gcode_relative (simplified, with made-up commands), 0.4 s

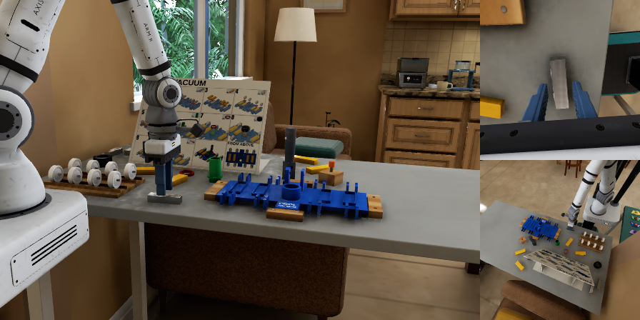R 335 -204 856, 0 0 -100, -100 -1 0, 33. Base. Camera -575 -564 1169, 95 19 -24, 20 -98 2

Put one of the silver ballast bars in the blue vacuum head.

G91 G1 X0.2 Y-0.1 Z-11.7
